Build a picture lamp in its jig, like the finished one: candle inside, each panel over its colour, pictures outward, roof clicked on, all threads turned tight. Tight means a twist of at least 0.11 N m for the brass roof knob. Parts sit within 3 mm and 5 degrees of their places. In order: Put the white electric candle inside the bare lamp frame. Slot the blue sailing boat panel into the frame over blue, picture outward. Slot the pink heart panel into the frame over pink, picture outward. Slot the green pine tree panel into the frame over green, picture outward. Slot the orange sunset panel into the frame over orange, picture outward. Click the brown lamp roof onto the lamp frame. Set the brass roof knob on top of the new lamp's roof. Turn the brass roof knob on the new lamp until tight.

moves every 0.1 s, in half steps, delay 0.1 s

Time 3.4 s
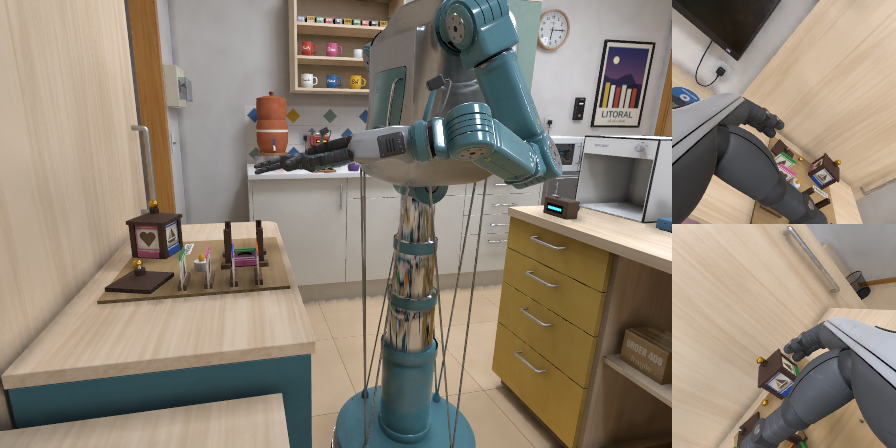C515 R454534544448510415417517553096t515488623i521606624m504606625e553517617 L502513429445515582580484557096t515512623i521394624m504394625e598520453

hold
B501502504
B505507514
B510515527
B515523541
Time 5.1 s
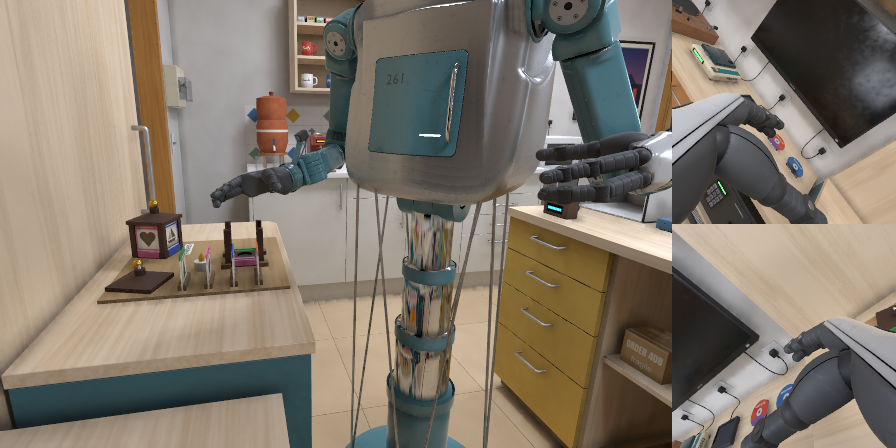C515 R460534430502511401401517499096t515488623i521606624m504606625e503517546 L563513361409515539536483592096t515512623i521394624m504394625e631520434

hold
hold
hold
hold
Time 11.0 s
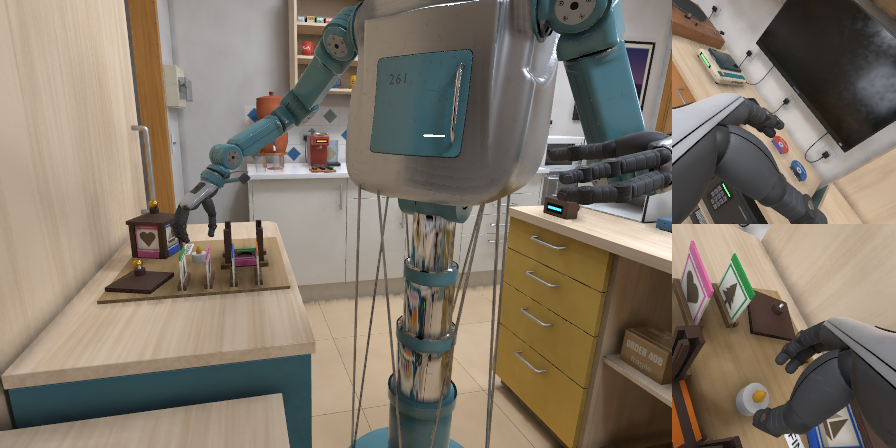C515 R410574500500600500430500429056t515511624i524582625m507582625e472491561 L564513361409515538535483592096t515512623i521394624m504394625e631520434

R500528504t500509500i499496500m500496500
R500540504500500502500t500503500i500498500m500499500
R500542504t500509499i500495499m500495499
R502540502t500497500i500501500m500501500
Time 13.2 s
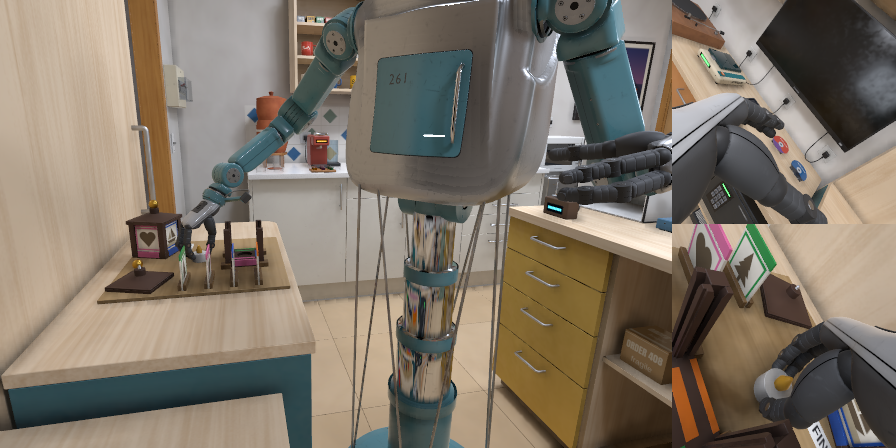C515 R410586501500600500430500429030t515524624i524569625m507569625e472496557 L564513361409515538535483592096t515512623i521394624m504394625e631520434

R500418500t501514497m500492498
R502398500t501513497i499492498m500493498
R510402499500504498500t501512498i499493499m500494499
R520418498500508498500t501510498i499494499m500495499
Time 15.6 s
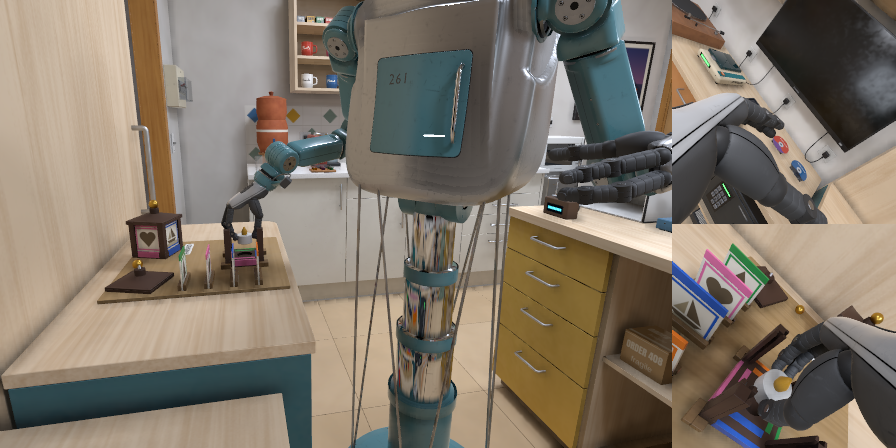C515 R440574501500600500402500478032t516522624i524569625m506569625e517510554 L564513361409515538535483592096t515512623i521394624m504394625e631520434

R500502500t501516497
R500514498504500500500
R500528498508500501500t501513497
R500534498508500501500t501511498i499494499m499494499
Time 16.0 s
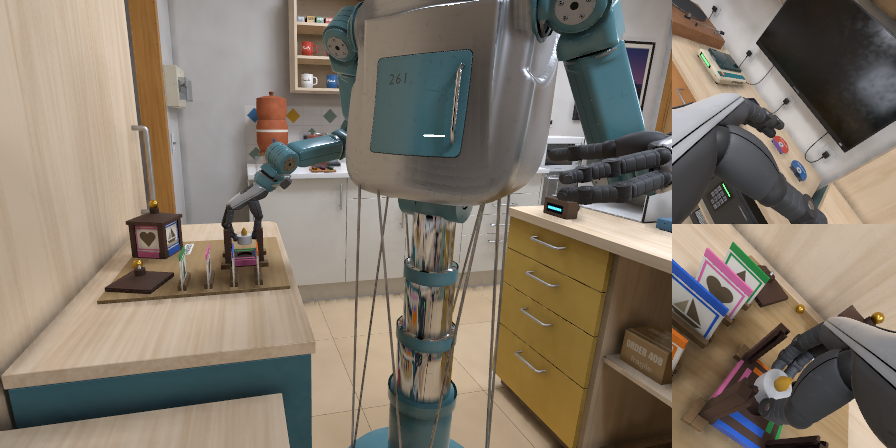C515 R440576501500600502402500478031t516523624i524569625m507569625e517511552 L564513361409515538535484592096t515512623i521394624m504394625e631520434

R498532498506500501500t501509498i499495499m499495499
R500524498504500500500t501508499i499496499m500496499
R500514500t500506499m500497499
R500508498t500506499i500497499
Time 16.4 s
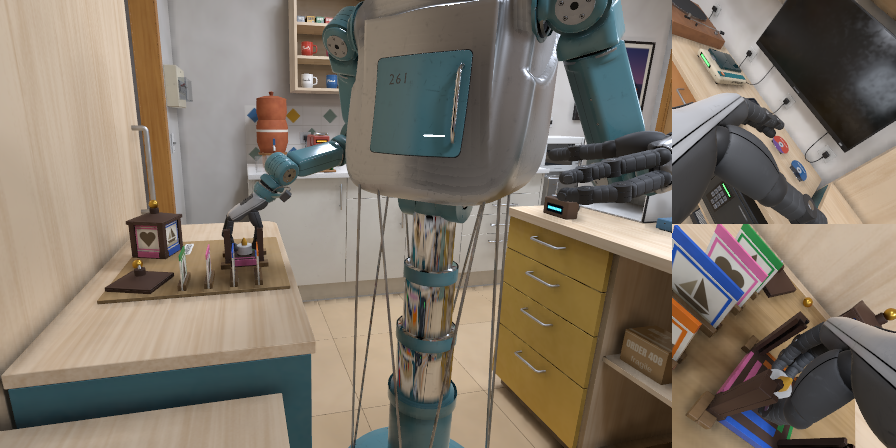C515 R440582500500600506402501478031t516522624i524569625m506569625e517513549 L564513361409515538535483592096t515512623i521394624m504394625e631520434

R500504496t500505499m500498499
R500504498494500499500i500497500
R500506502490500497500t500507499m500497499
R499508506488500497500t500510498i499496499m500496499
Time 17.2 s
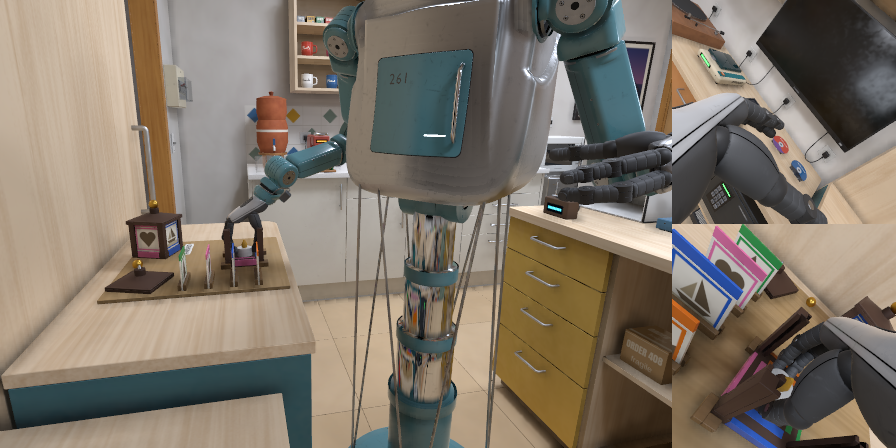C515 R440583500501600498402501478031t516522624i524568625m506568625e516512551 L564513361409515538535484592096t515512623i521394624m504394625e631520434

R502510502
hold
hold
Rt500505499i500497499m500498499
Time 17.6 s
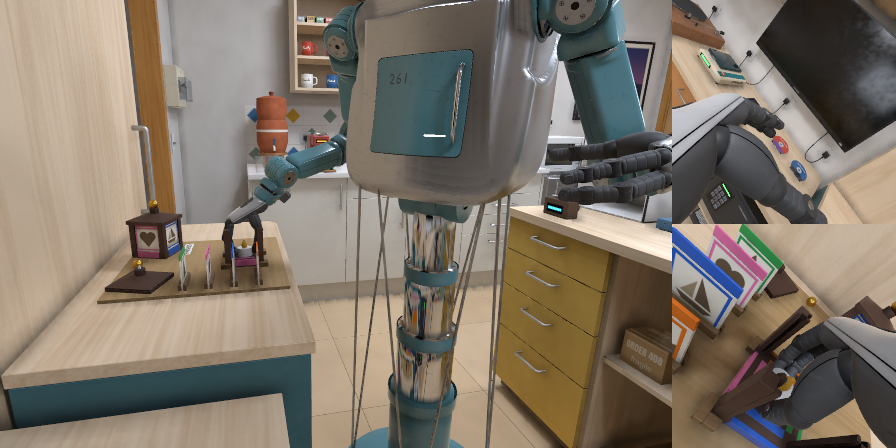C515 R440583500501600498402501478031t516522624i524569625m506568625e516512551 L564513361409515538535483592096t515512623i521394624m504394625e631520434

R502506504t500499500i500499500m500499500
Ri500501500m500501500
R502502502t500499500i500502500m500502500
R500484500t500499500i500503500m500503500
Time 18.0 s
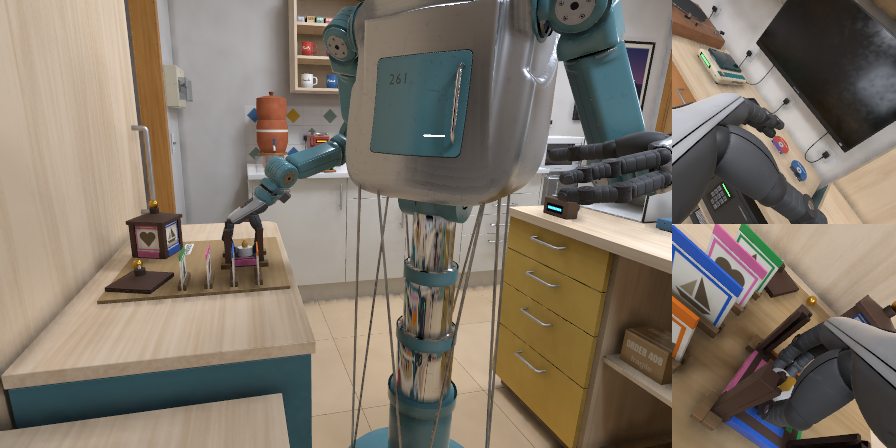C515 R440583501501600498402501478033t515520624i524569625m506569625e516512551 L564513361409515538535483592096t515512623i521394624m504394625e631520434

R500460500t500498500i500503500m500503500
R500438500t500495500i500506500m500506500e497480522
R502426500502500502500t500497500e497480524
R500434500504500502500t500498500i500504500m500504501e498484518
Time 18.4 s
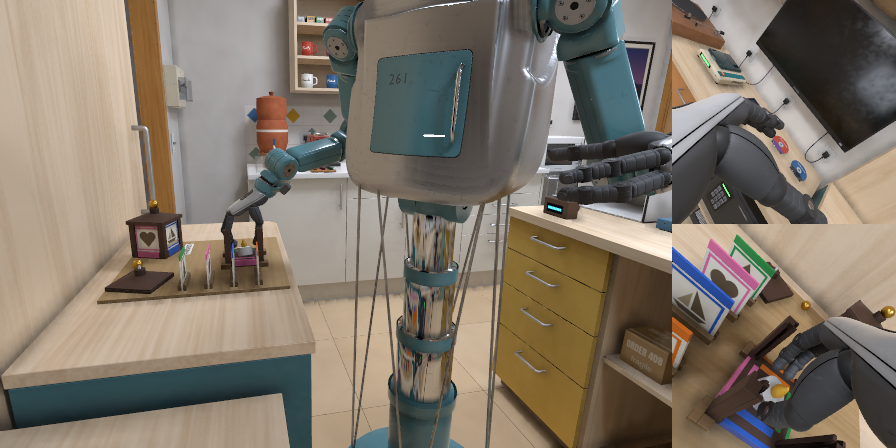C515 R440574501501600498402501478042t515517624i524574625m506574625e516509555 L564513361409515538535484592096t515512623i521394624m504394625e631520434

R500452500504500502500e499490512
R500472500
hold
hold
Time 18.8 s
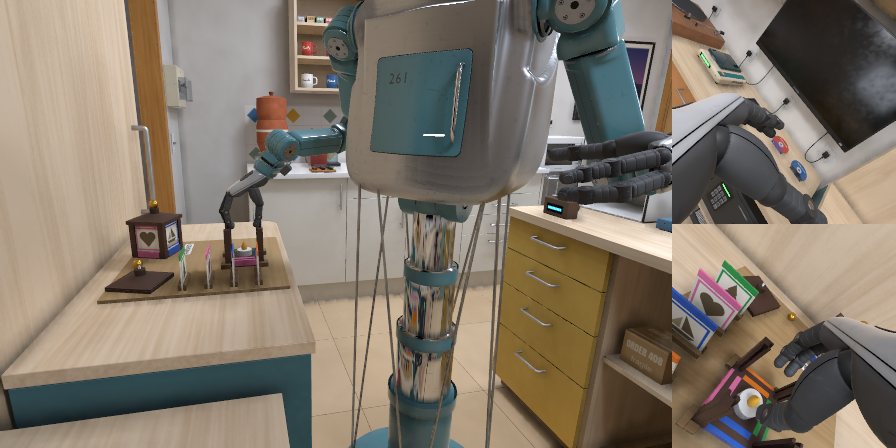C515 R441565501500600500402500478045t515517624i524577625m506577625e516507557 L564513361409515538535483592096t515512623i521394624m504394625e631520434

hold
R498522502t500497500i500503500m500503500
R497542506
R497552508i500503500m500503500
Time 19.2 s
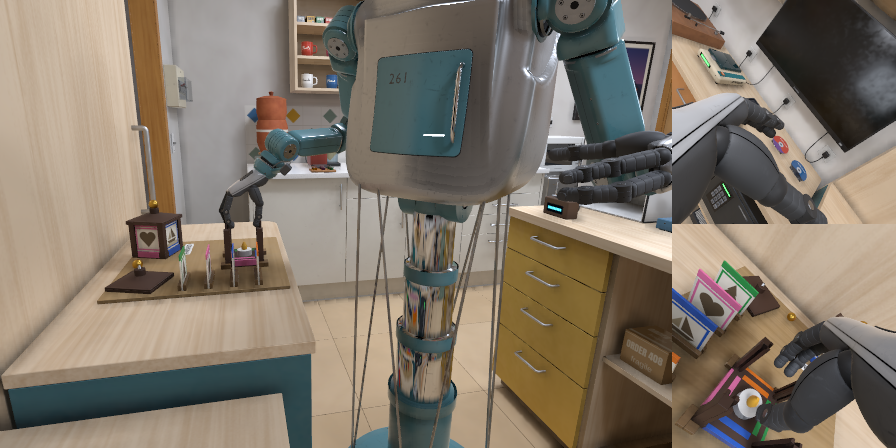C515 R440568501500600500402500478048t515515624i524578625m506578626e516508556 L564513361409515538535483592096t515512623i521394624m504394625e631520434

R497554506498500500500
R500550504
R500542502
R500534502
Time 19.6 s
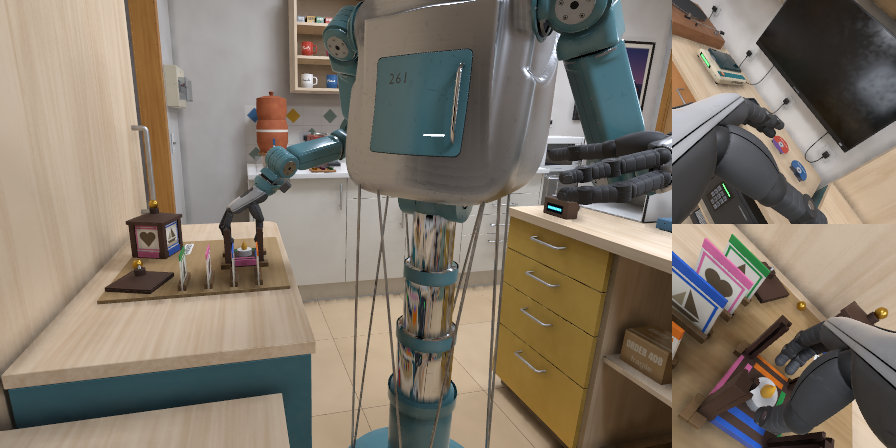C515 R440579502500600499402500478051t515514624i524580625m506580626e517510553 L564513361409515538535483592096t515512623i521394624m504394625e631520434

R500530500
R500518500
hold
R500500500
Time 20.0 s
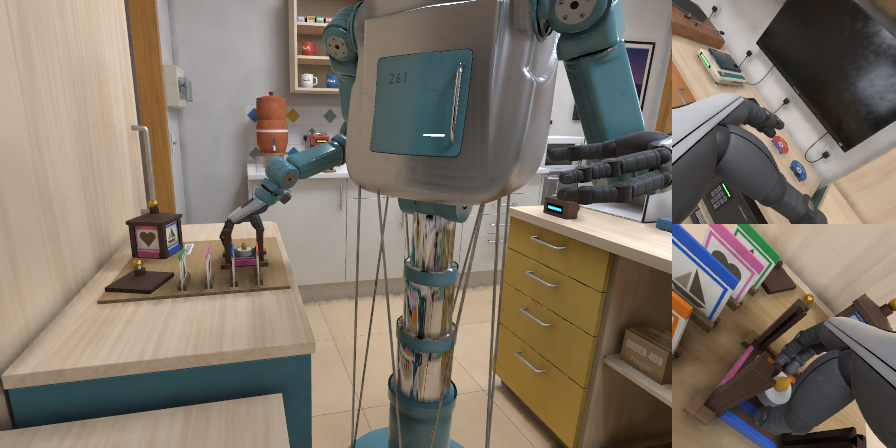C515 R440584502500600499402500478051t515514624i524580625m506580626e517511552 L564513361409515538535483592096t515512623i521394624m504394625e631520434

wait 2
Rt500506500i500495500m500494500
Ri500489500m500489500
Ri500493500m500495500
Rt500504500i500495500m500494500
Rt500503500i500498500
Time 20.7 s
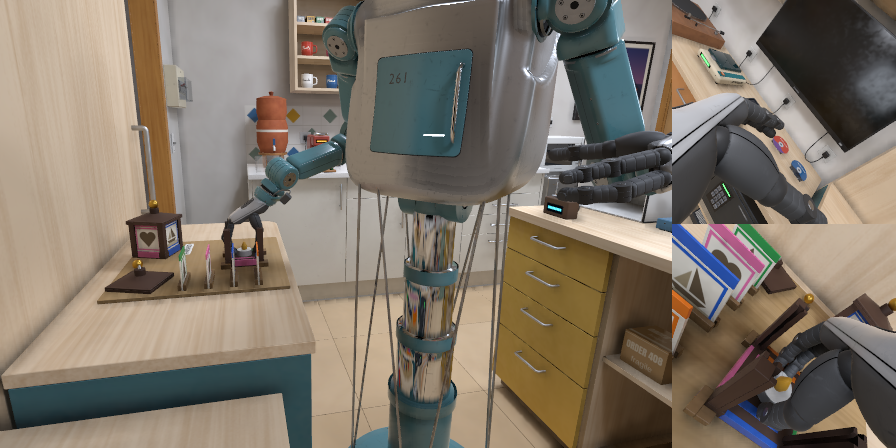C515 R440584502500600499402500478038t515519624i524572625m506572626e517511552 L564513361409515538535483592096t515512623i521394624m504394625e631520434

Rt500503500i500498500
Rt499500500i499500500
Rt501510498i499495499m500494498
Rt501520495i499491498m500490496
Rt501517496i499492498m500491497
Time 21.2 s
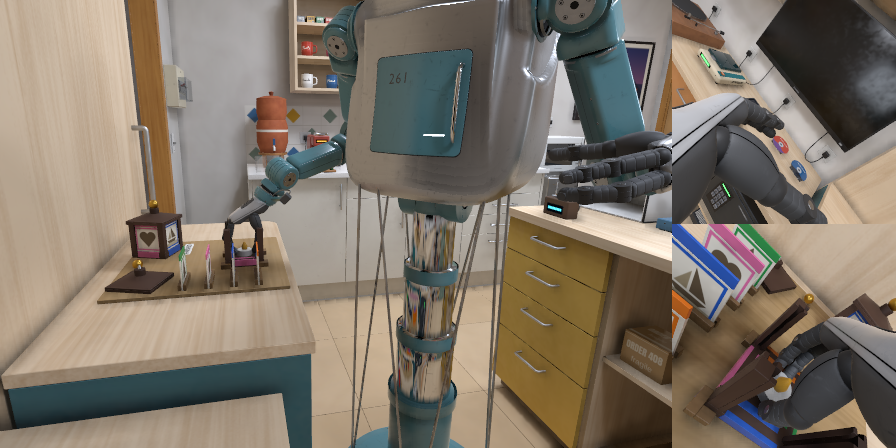C515 R440584502500600499402500478032t515522624i523569625m506569625e517511552 L564513361409515538535483592096t515512623i521394624m504394625e631520434

R500490500t501515497
R500468498502502500500t501513498
R502454496t501511498i500494499m500493498
R503452490t501510498i500495499m500494498
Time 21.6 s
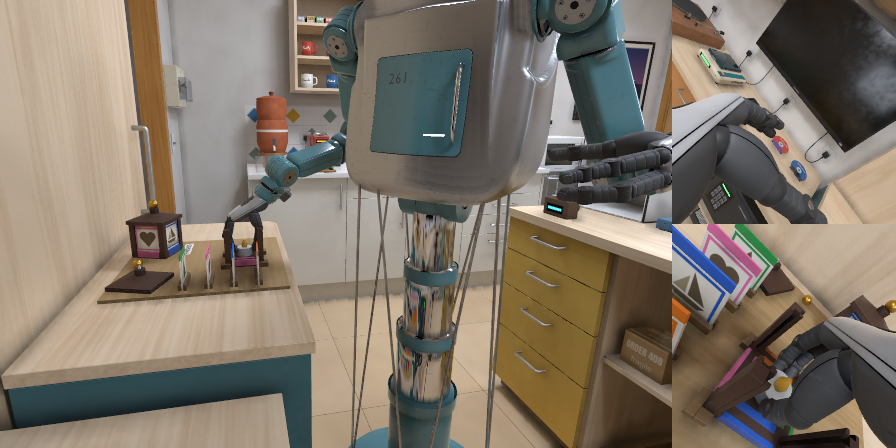C515 R440580502500600500402500479031t515522624i523569625m506569625e518511553 L564513361409515538535483592096t515512623i521394624m504394625e631520434

R503464492t501509499i500497500m500495499
R502482496t500507499m500496499
Rt500506499i499498500
Rt500505499m500497499
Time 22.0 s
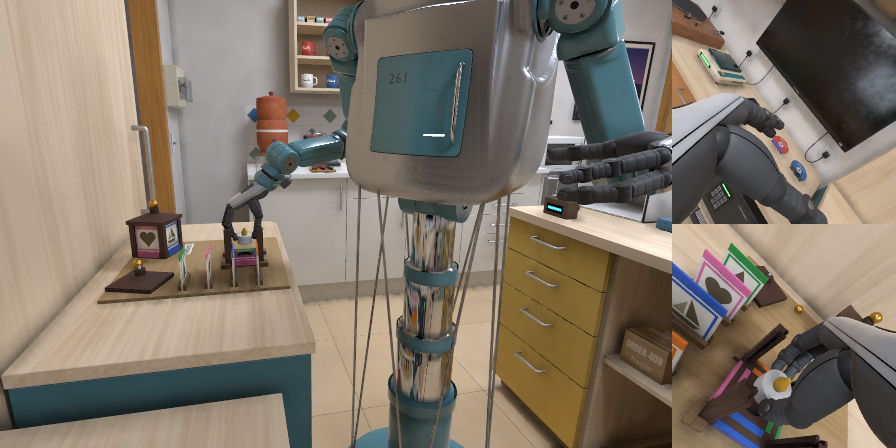C515 R441573501500600500402500479032t515522624i524569625m507569625e518510554 L564513361409515538535483592096t515512623i521394624m504394625e631520434

Rt500503499i500499499
R500502498m500498499
R498514498502500498500i500499500
R498528498506500497500t501506499i499498500m500497499e487510492
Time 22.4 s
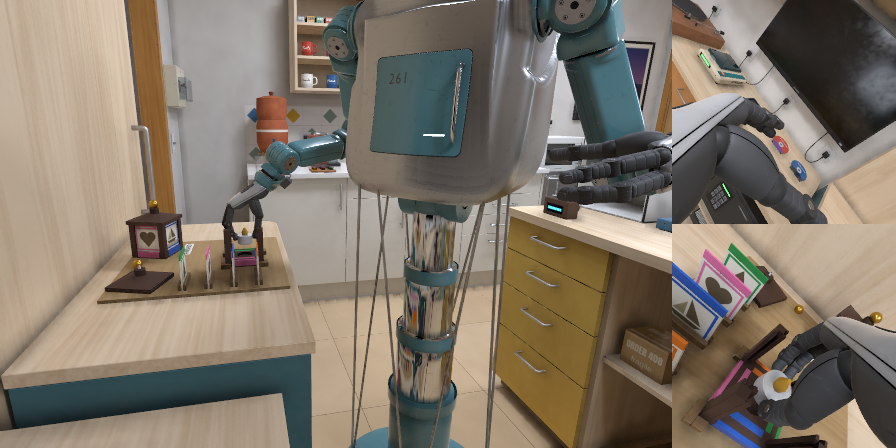C515 R441574501500600500402500479033t515521624i524569625m507569625e517510553 L564513361409515538535483592096t515512623i521394624m504394625e631520434

R498534498506500497500t501510499i499496500m500495499
R498530498506500499500t501511498i499495499
R498522498m500494498
R500514498t500508499m500495499
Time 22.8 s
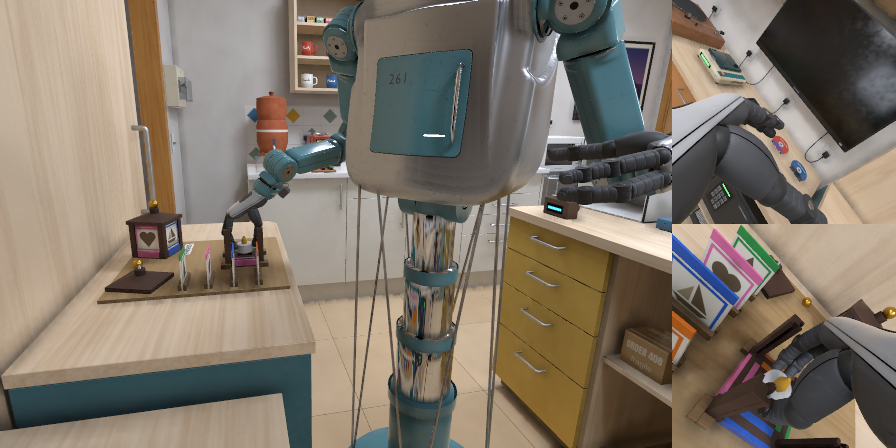C515 R440580500502600505402503479032t516522624i524569625m507569626e516513550 L564513361409515538535483592096t515512623i521394624m504394625e631520434

R500508498t500506499i500497499
R502504498m500496499
R502506498494500497500t500505499i500498500m500497499
R500508502488500497500t500504499i500499500
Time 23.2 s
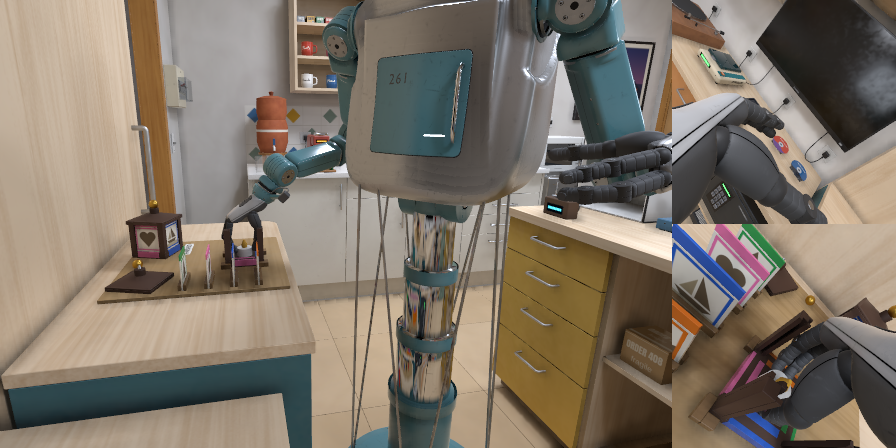C515 R440582500502600505402503479032t516522624i524569625m507569626e516513550 L564513361409515538535483592096t515512623i521394624m504394625e631520434

R499508506488500497500
R499510506490500497500t500507499i499498500
R500510504t501510498i499497499m500496499
R500510502498500500500t501512498i499495499m500495499
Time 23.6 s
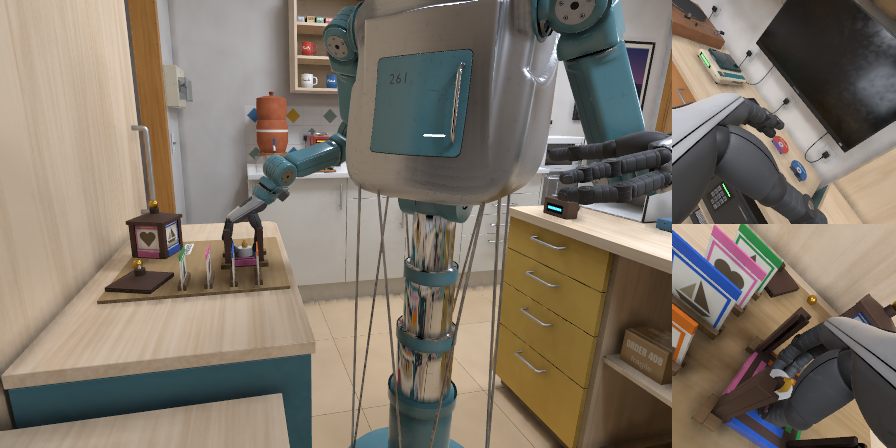C515 R440583500504600497402503479032t515521624i524569625m507568625e515511552 L564513361409515538535483592096t515512623i521394624m504394625e631520434

hold
hold
hold
R500506502t500506499i500498499m500498499
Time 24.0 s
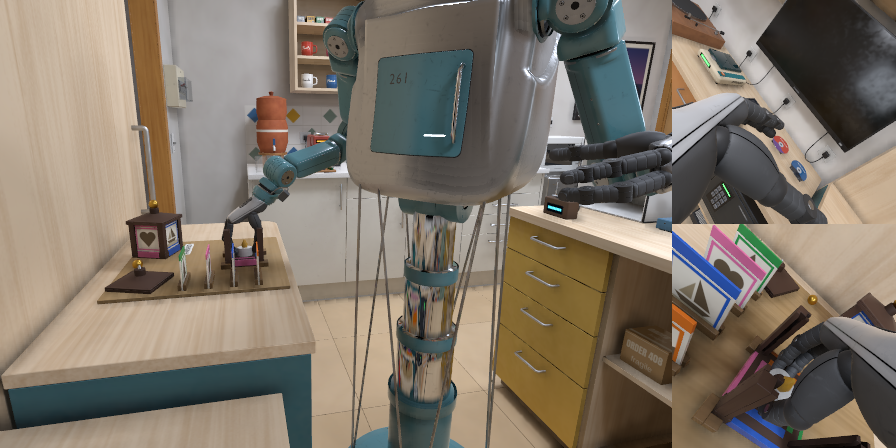C515 R440583500503600496402502479031t516522624i524568625m507568625e515511552 L564513361409515538535483592096t515512623i521394624m504394625e631520434

Rt500501500i500501500m500501500
R500504502t500499500
R500500502t500498500i500502500m500502500
R502484500t500498500i500502500m500502500
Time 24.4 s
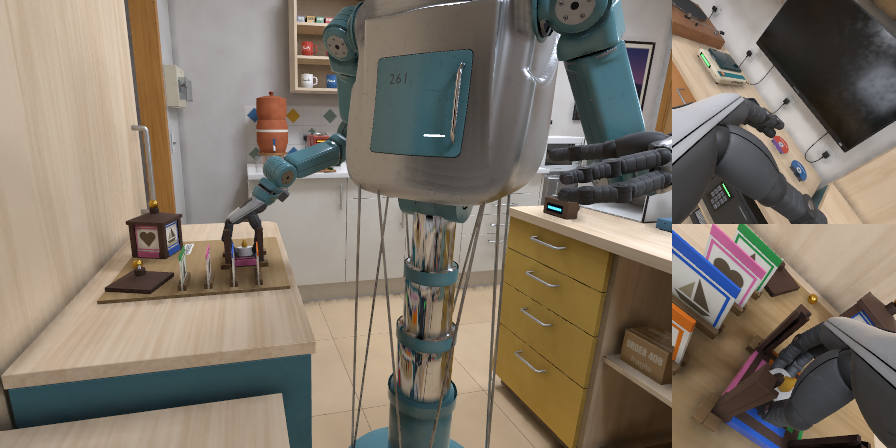C515 R440583500504600496402503479034t515520624i524570625m507569625e515511552 L564513361409515538535483592096t515512623i521394624m504394625e631520434

R502462500t500497500i500503500m500503500
R500438500502500502500t500496500i500506500m500507500
R500426500506500505500t500498500
R500436500506498505500t500499500i500504500
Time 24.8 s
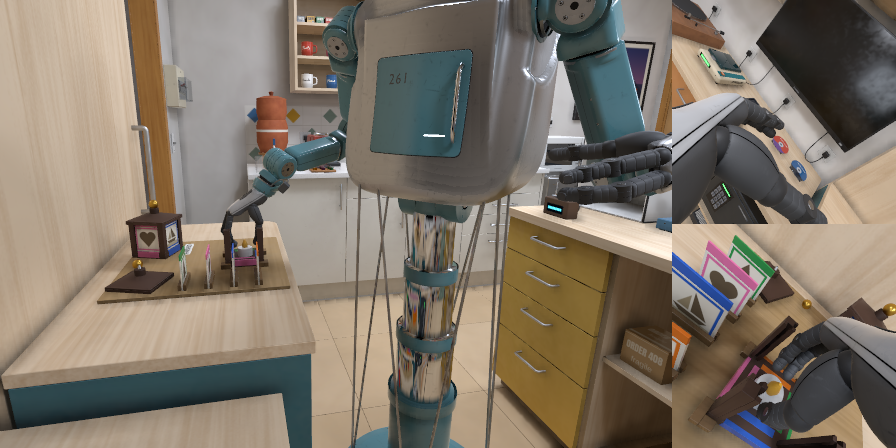C515 R440574500503600497402502479042t515517624i524574625m507575625e516509555 L564513361409515538535484592096t515512623i521394624m504394625e631520434

R500452500504498504500
R500474502
hold
hold
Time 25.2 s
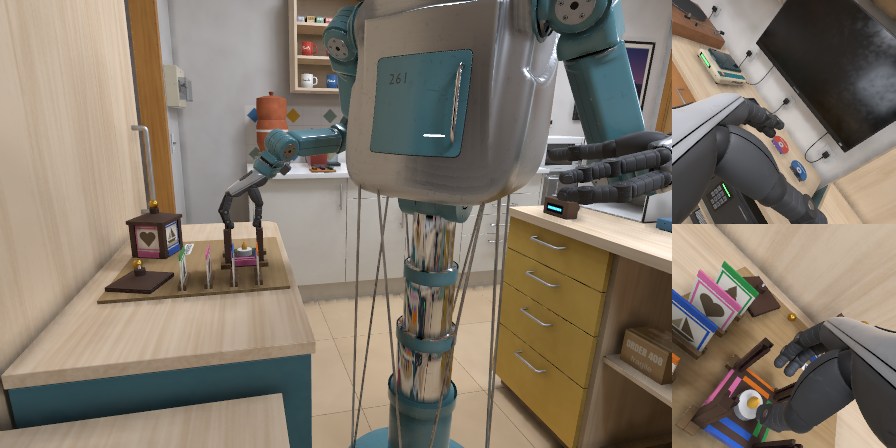C515 R440565501500600500402500478045t515516624i524577625m507577625e516507557 L564513361409515538535483592096t515512623i521394624m504394625e631520434

hold
R500520502t500497500i500504500m500503500
R499540506
R499552506
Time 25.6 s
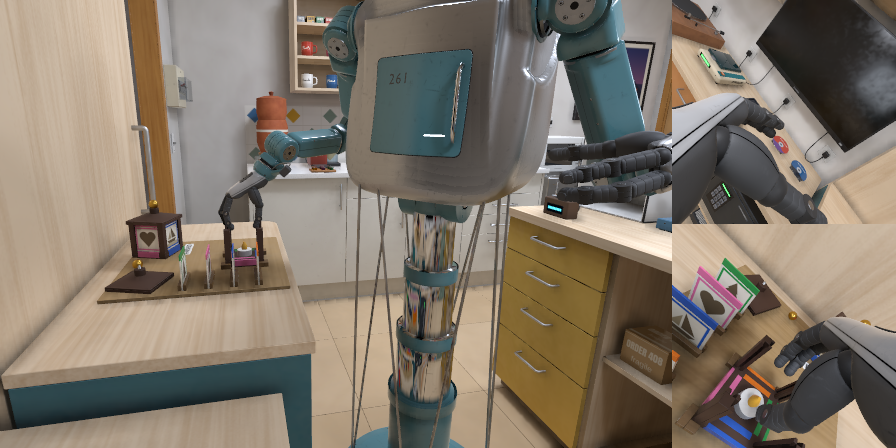C515 R440569501500600500402500478050t515515624i524579625m507579625e517508556 L564513361409515538535483592096t515512623i521394624m504394625e631520434

R499554506e499510488
R500550504502502500500e497510488
R500542502e497510488
R500534502500500500500e501510488
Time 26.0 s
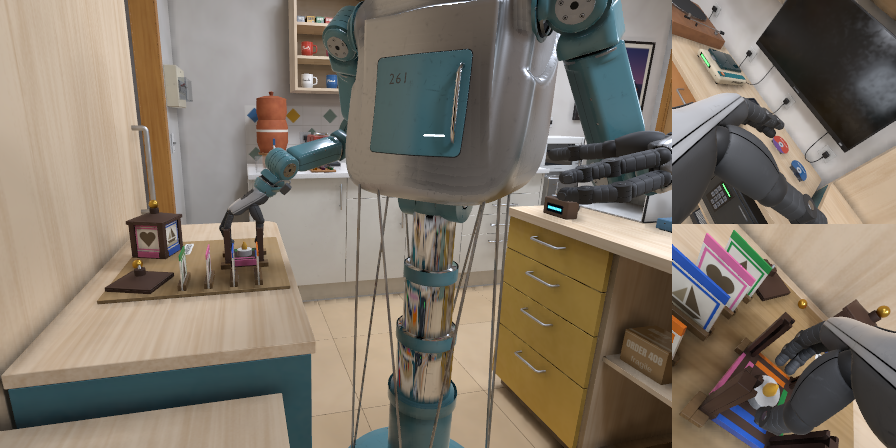C515 R440580502500600501402500479051t515514624i524580625m507580625e516510553 L564513361409515538535484592096t515512623i521394624m504394625e631520434

R500530502
R500518500
hold
hold
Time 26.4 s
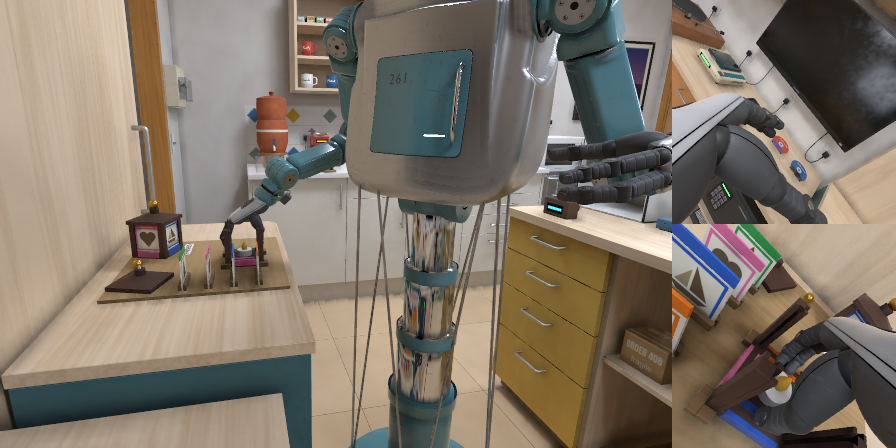C515 R440584502500600500402500478051t515514624i524580625m507580625e517512552 L564513361409515538535483592096t515512623i521394624m504394625e631520434

hold
Rt500506500i500494500m500494500
Ri500489500m500489500
Rm500493500
Rt500504500i500496500m500495500
Rt500503500i500498500m500498500
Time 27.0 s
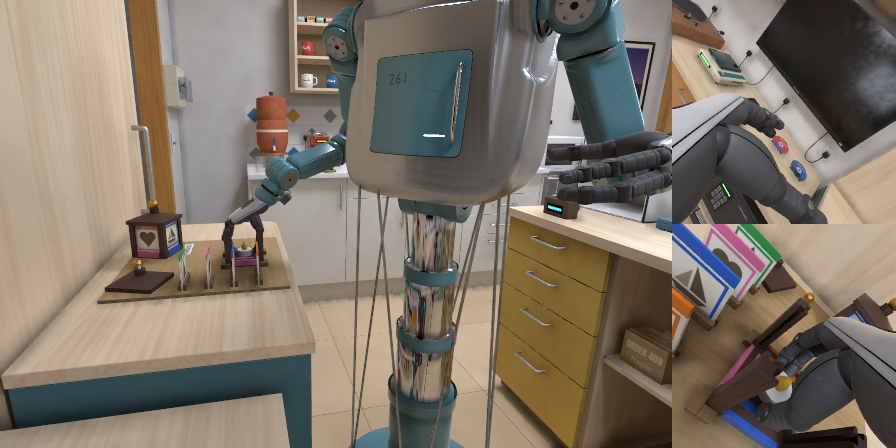C515 R440584502500600500402500479037t515519624i524571625m507572625e517511552 L564513361409515538535483592096t515512623i521394624m504394625e631520434

Rt500503500i500501500
Rt500501500m500499500
Rt501510498i499495499m500494498
Rt502522494i498489497m499489496
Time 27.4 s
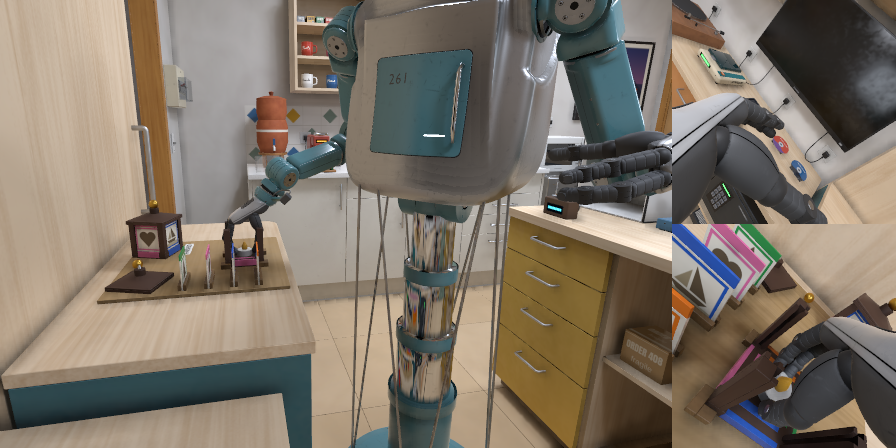C515 R440584502500600500402500479034t515522624i524571625m507571625e517511552 L564513361409515538535483592096t515512623i521394624m504394625e631520434

Ri499489498m499489496
R500488500t501517496i499491498
R500468500m500490497
R500454496t500515497m500491498
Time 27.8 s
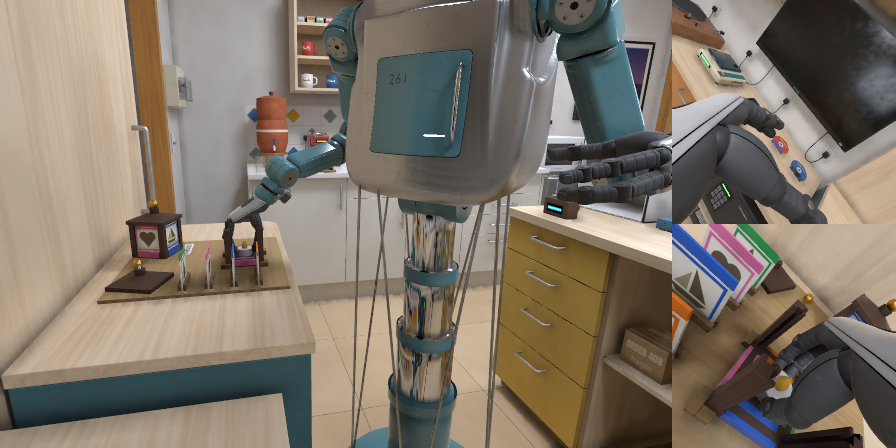C515 R440582502500600500402500479030t516524624i524569625m506570625e517511552 L564513361409515538535483592096t515512623i521394624m504394625e631520434

R501452490t500514497i499493499m500492498
R503464492t500513497i499494499m500493498
R500482496t500511498i500495499m500494498
Rt500509498i500496499m500495498
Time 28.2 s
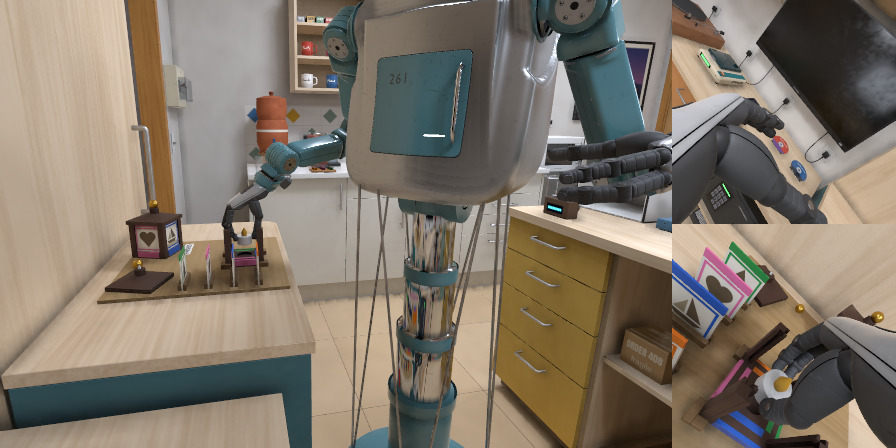C515 R441574501500600500402500479031t515523624i524569625m506569625e517509554 L564513361409515538535483592096t515512623i521394624m504394625e631520434

Rt500508498
Rt500508499i499497500m500496499
R500502498
R500514498502500500500t500510498i499496499m500495499
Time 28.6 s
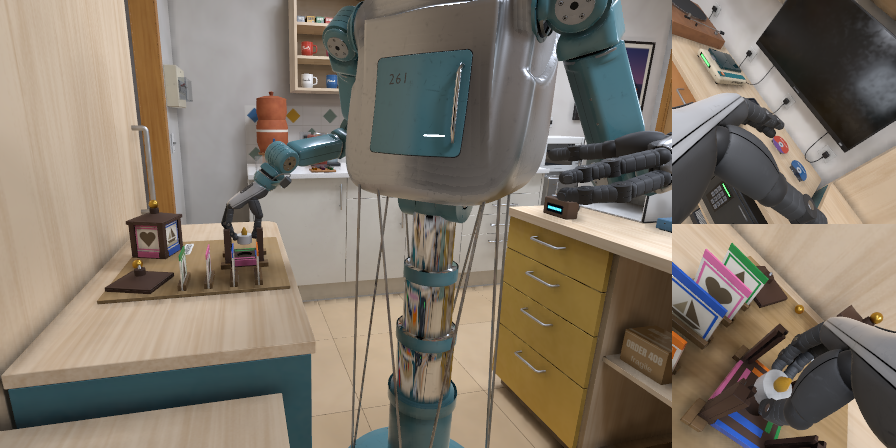C515 R440574501500600500402500479032t515523624i524569626m506570625e517510554 L564513361409515538535483592096t515512623i521394624m504394625e631520434

R500528496506500499500t500509498
R500534496508500499500t499507499i500497499m500496499
R500532496508500499500t499506499
R500524498t500507499
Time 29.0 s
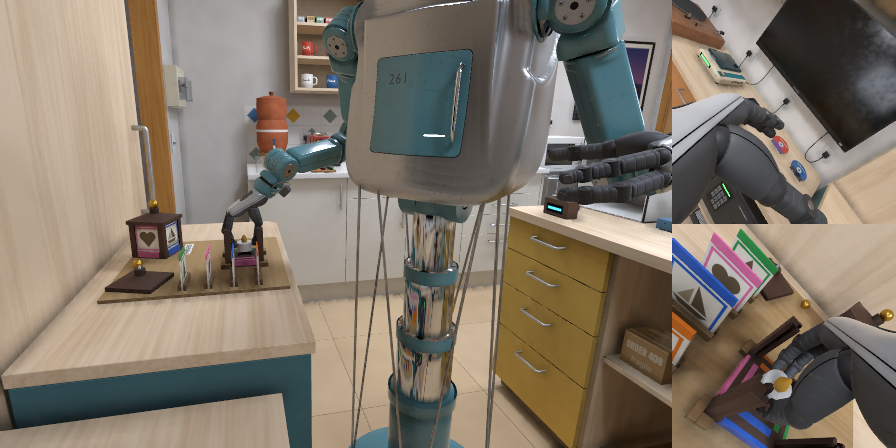C515 R440580500501600505402502479032t515522624i524569625m506570625e516513551 L564513361409515538535483592096t515512623i521394624m504394625e631520434

R500516500502500500500
R500508498
R500504496
R500506498496500498500
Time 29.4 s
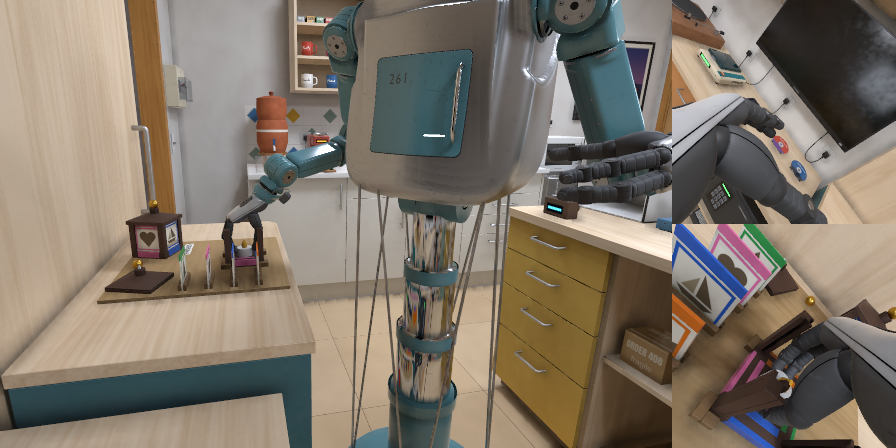C515 R440582500501600506402502479032t515522624i524569625m506570625e516514549 L564513361409515538535484592096t515512623i521394624m504394625e631520434

R500508504490500497500
R499510506488500497500
R499512506490502497500
R499512506
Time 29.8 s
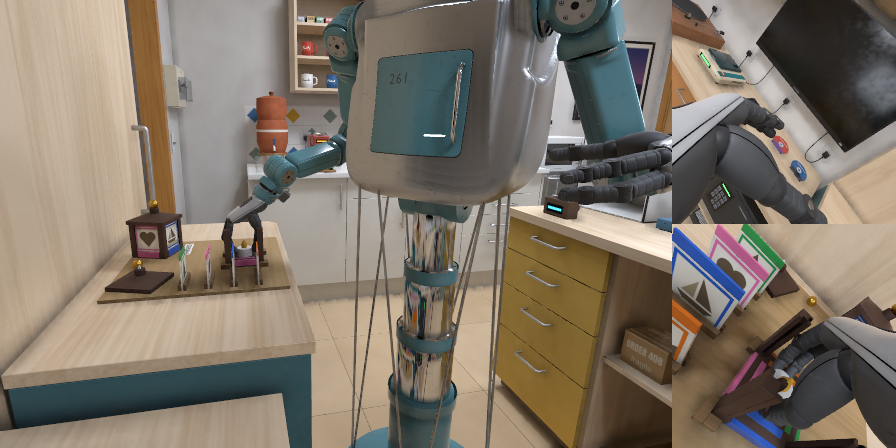C515 R440583500502600499402502479032t515522624i524569625m506569625e515512551 L564513361409515538535484592096t515512623i521394624m504394625e631520434

R502510504498500500500
hold
hold
Rt501506499m500497499
